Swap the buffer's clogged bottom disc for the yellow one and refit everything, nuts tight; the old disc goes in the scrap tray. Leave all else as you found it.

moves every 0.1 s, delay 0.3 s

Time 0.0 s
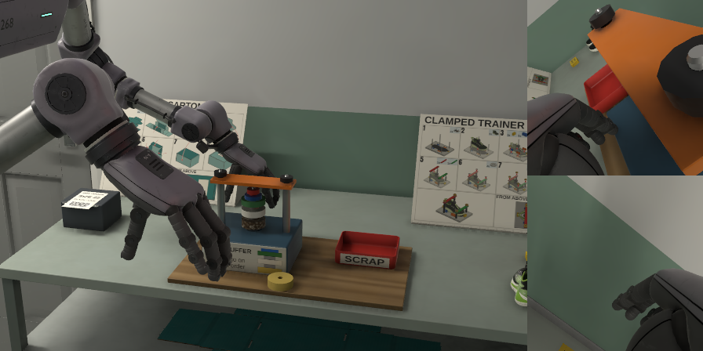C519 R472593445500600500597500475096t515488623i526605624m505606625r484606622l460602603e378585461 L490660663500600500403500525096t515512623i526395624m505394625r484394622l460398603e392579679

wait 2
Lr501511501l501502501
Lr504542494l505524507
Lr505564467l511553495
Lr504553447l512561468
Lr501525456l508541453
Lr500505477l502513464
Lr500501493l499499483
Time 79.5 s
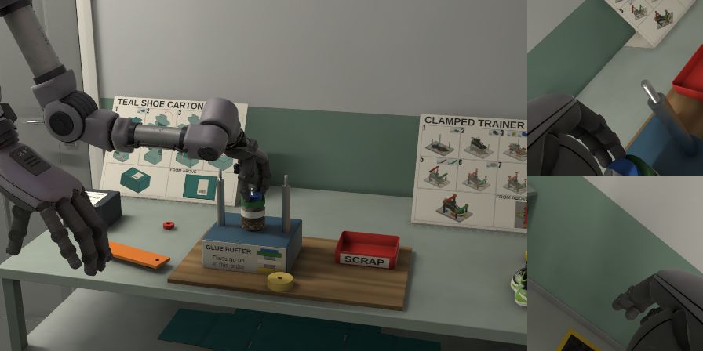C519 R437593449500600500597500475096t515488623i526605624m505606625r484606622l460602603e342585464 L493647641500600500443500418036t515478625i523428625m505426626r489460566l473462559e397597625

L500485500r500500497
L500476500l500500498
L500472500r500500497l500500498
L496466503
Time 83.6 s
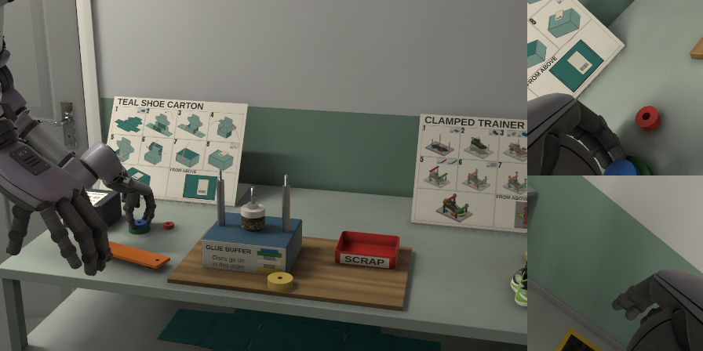C519 R437593449500600500597500475096t515488623i526605624m505606625r484606622l460602603e342585464 L418684689500600500443500418035t514479625i523430625m505427626r488457556l472460551e338587666

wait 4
Lt502487497i500503499m500505498l500500501
Lt502497499i500496500m500499499r500502504l500501504
Lt501508500i501488500m500491500r500503507l501502507
Lt501512500i501486500m500489500r500501506l500501506
Lt500515500i501488500m500490500r500501506l500501505
Li500495500r500500504
Lt500503500
hold
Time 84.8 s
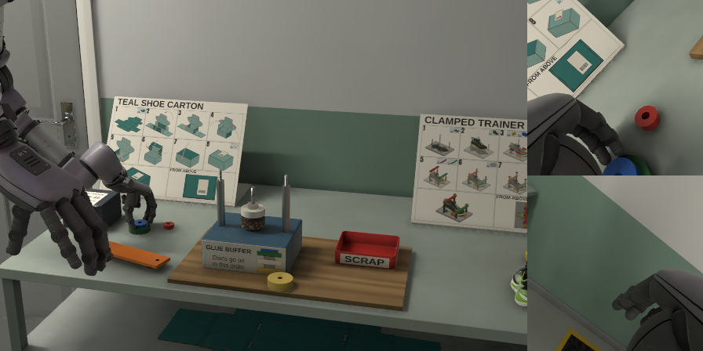C519 R437593449500600500597500475096t515488623i526605624m505606625r484606622l460602603e342585464 L418684688500600500443500418056t515488624i524417625m505417625r489459563l473462558e339587666

L500498500
L499495501t500499500
L501484500
L506469496
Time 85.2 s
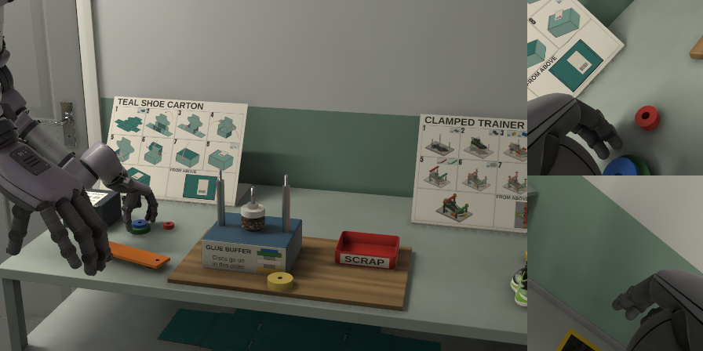C519 R437593449500600500597500475096t515488623i526605624m505606625r484606622l460602603e342585464 L418684688500600500443500418061t515492624i524415625m505415625r489460566l473462559e338587666

L514457491
L521454487
L527454483
L530458480
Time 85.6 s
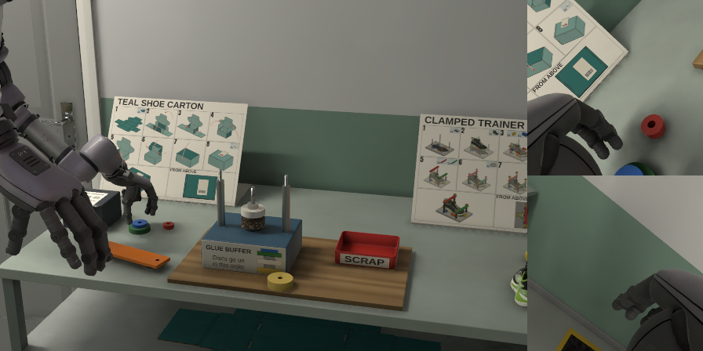C519 R437593449500600500597500475096t515488623i526605624m505606625r484606622l460602603e342585464 L419675688500600500443500418061t515491624i524415625m505415625r489460566l473462559e336582671

L532460479
L535461477
L536464477
L537466475
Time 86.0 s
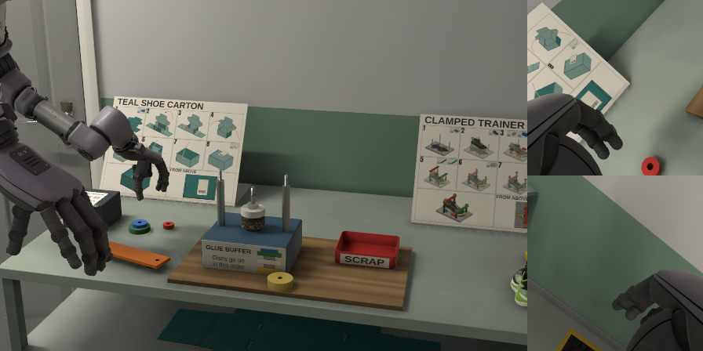C519 R437593449500600500597500475096t515488623i526605624m505606625r484606622l460602603e342585464 L432655679500600500443500418061t515491624i524415625m505415625r489460566l473462559e341581675

L539467474
L540470474
L541472474
L542474473
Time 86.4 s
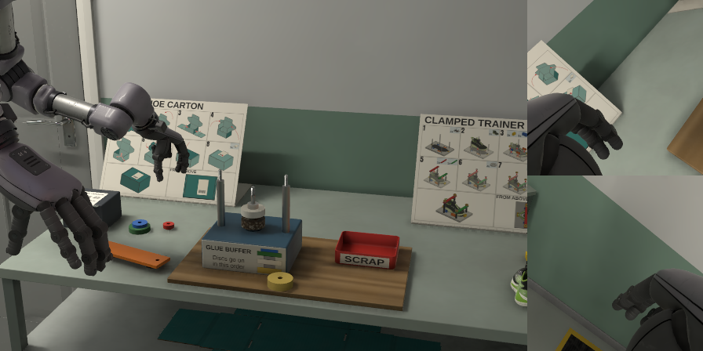C519 R437593449500600500597500475096t515488623i526605624m505606625r484606622l460602603e342585464 L445642671500600500443500418061t515491624i524415625m505415625r489460566l473462559e353589668

L543476472
L543479471
L545484471
L546491470
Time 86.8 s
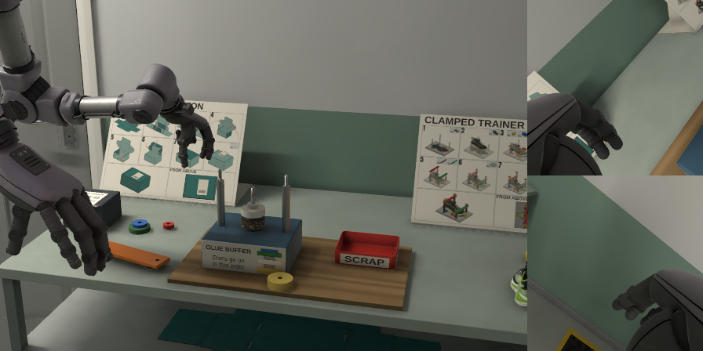C519 R437593449500600500597500475096t515488623i526605624m505606625r484606622l460602603e342585464 L462630660500600500443500418061t515491624i524415625m505415625r489460566l473462559e371598652

L544502471
L541515472
L531528479
L519539487
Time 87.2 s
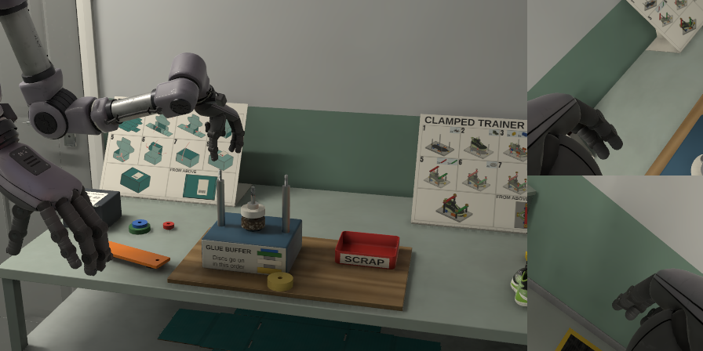C519 R437593449500600500597500475096t515488623i526605624m505606625r484606622l460602603e342585464 L481625648500600500443500418061t515491624i524415625m505415625r489460566l473462559e391599634

L507541495
L501539500
L499532501
L499526501
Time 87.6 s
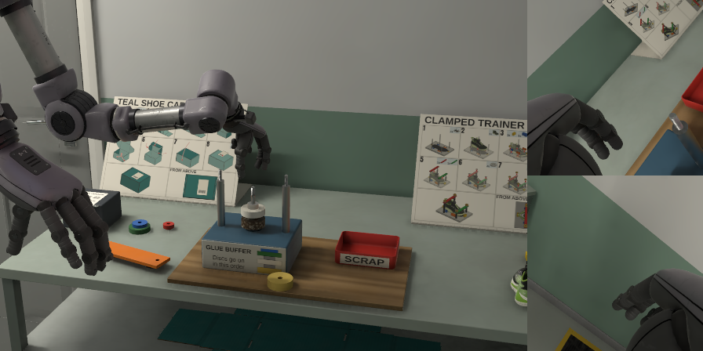C519 R437593449500600500597500475096t515488623i526605624m505606625r484606622l460602603e342585464 L493638640500600500443500418061t515491624i524415625m505415625r489460566l473462559e397597626

L500516501
L500508500
hold
hold
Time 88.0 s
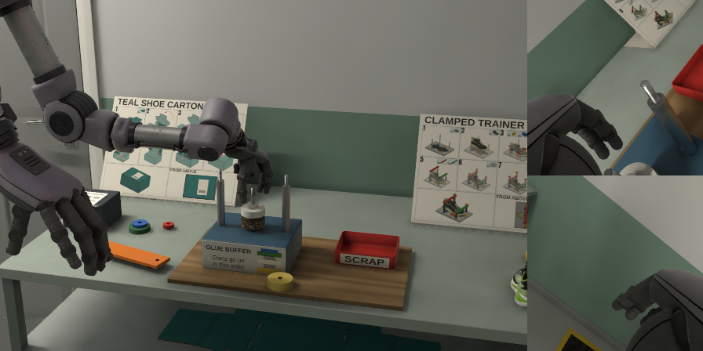C519 R437593449500600500597500475096t515488623i526605624m505606625r484606622l460602603e342585464 L493649641500600500443500418061t515491624i524415625m505415625r489460566l473462559e397597625

hold
Lt500496500i500504500m500503500
Lt500495500i500505500m500505500
Lt500495500
Lt500496500i500505500m500505500
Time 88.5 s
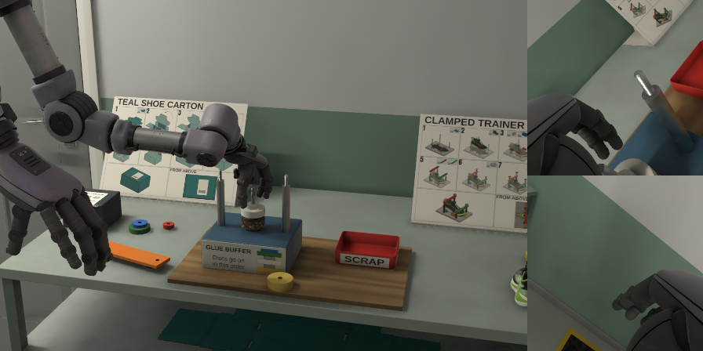C519 R437593449500600500597500475096t515488623i526605624m505606625r484606622l460602603e342585464 L493650641500600500443500418060t515491624i524416625m505416625r489460566l473462559e397597625

Lt500496500i500505500m500505500
Lt500496500i500505500m500505500
Lt500496500i500505500m500505500
Lt500496500i500505500m500505500
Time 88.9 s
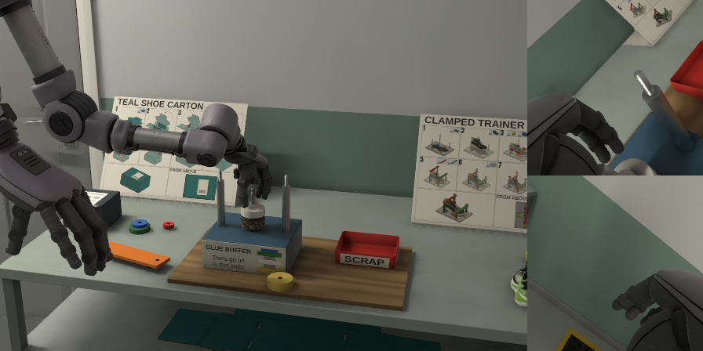C519 R437593449500600500597500475096t515488623i526605624m505606625r484606622l460602603e342585464 L493650641500600500443500418048t515485624i523422625m505422625r489460566l473462559e397597625

Lt500496500i500505500m500504500
Lt500496500i500505500m500504500
Lt500496500i500505500m500504500
Lt500496500i500505500m500504500
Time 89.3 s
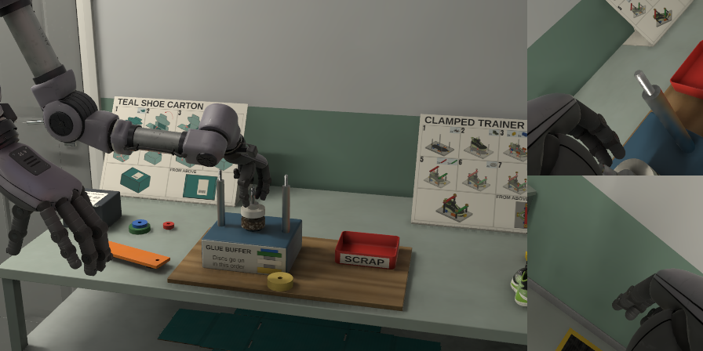C519 R437593449500600500597500475096t515488623i526605624m505606625r484606622l460602603e342585464 L493650641500600500443500418037t515480624i523429625m505428625r489460566l473462559e397597625

Lt500496500i500505500m500504500
Lt500495500i500505500m500504500
Lt500495500i500505500m500504500
Lt500495500i500505500m500504500
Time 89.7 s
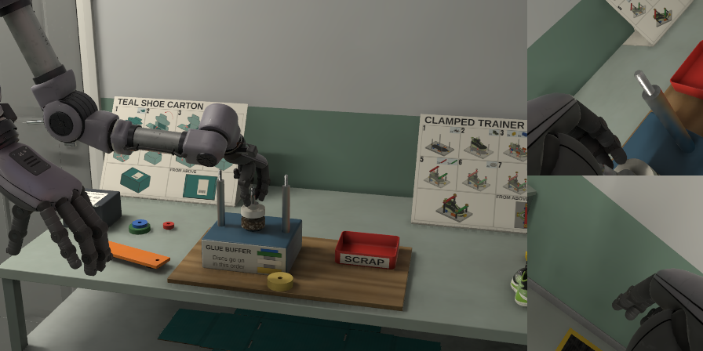C519 R437593449500600500597500475096t515488623i526605624m505606625r484606622l460602603e342585464 L493650641500600500443500418026t515475624i522435625m505433625r489460566l473462559e397597625

Lt500495500i499505500m500504500
Lt500495500i499505500m500505500
Lt500495500i499506500m500505500
Lt500495500i499506500m500505500
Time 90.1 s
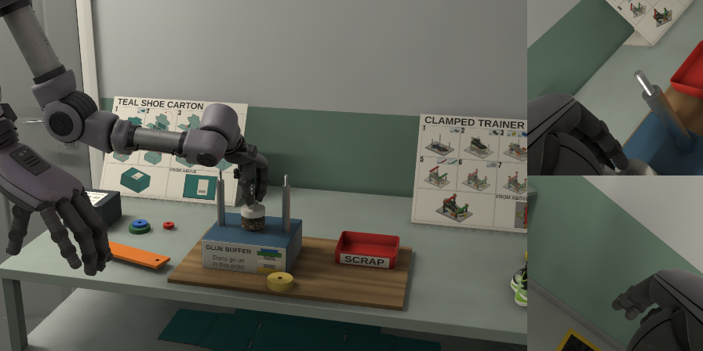C519 R437593449500600500597500475096t515488623i526605624m505606625r484606622l460602603e342585464 L493650641500600500443500418016t515470624i522440626m505437625r489460566l473462559e397597625

Lt500495500i499506500m500505500
Lt500495500i500503499m500505500
Lt500500499i500501499m500505500
Lt500497499i500503499m500501500
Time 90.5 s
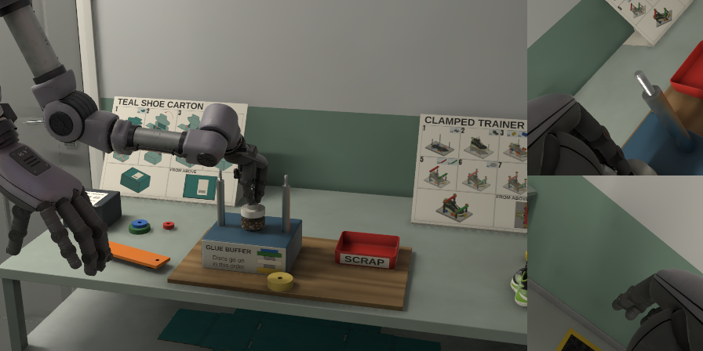C519 R437593449500600500597500475096t515488623i526605624m505606625r484606622l460602603e342585464 L493649641500600500443500418005t515465625i521446626m505443625r489460566l473462559e397597625

Lt501492497i499507498m500502498
Lt501487496i499509497m500503497r500500497l500500497
L500495500
L500487501t501489497r500500497
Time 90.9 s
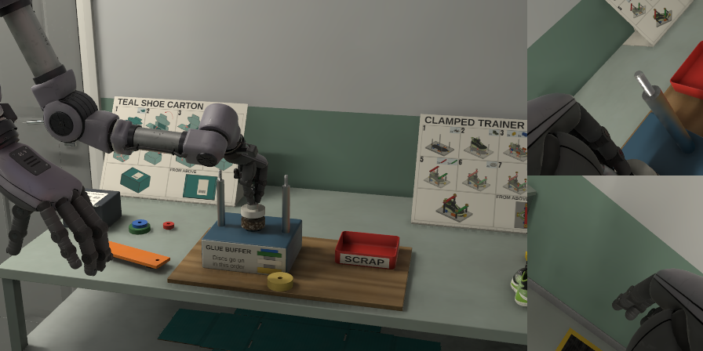C519 R437593449500600500597500475096t515488623i526605624m505606625r484606622l460602603e342585464 L493650641500600500443500418002t515464624i521447626m505446625r489460566l473462559e397597625

L500478501t501489497i499508497m500504498r500500497l500500498
L500471502t501488496i499509497m500506497l500500498
L499468502t501487496m500507497r500500497l500500498
L498463503m500509496r500499497l500500498
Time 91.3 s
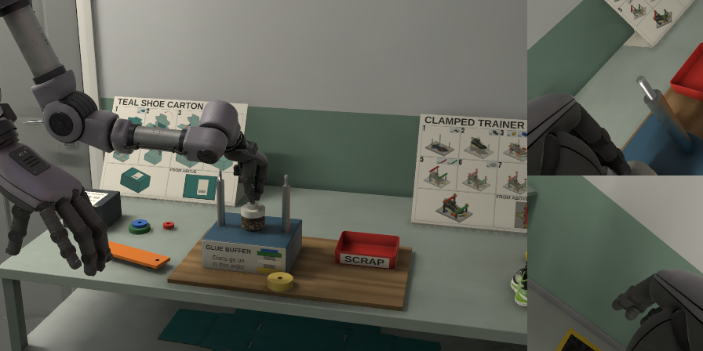C519 R437593449500600500597500475096t515488623i526605624m505606625r484606622l460602603e342585464 L493646640500600500443500418000t516462624i521448625m505445625r489460562l473462556e397597625

L492461504t501489496m500504498l500499498
L482459508t502489496r500499497l500499498
L470466513l500499498
L476483511r500499498
